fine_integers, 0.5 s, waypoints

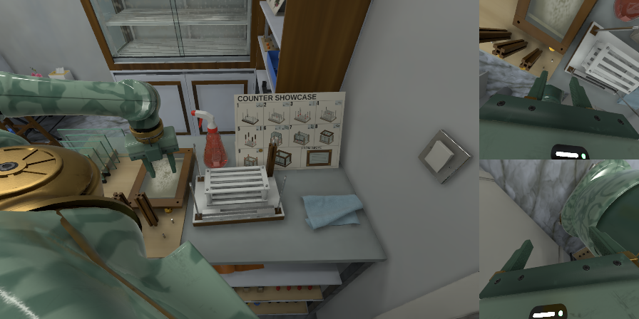R -9 -254 641, 1 0 -100, -32 95 -1, 110. L 227 478 1087, 0 0 -100, 89 -46 0, 44. Base. Camera 86 57 1519, 51 49 -71, 69 -72 0
-915,-25375,64107,-5108,30890,-76,11000,22719,47775,108658,26847,16251,-36,4365,0,0,0

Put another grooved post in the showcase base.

-894,-25377,64102,-5115,30887,-71,10999,14949,50519,105869,28951,12045,-40,4365,-16,-27,3
